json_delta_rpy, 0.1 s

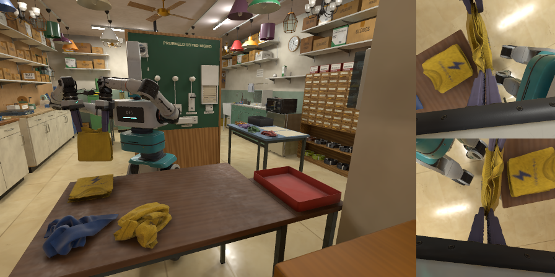R 346 -185 1075, -5 11 -99, 94 35 -1, 8. L 296 -52 1076, 4 -11 -99, -94 -35 0, 4. Base. Camera 1169 892 1306, -91 -34 -24, -35 94 0

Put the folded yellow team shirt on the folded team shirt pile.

{"right": {"grip": 0.03}, "left": {"grip": 0.00}, "base": {"forward": 13.7, "left": 0.6, "turn_left": 3.2}}
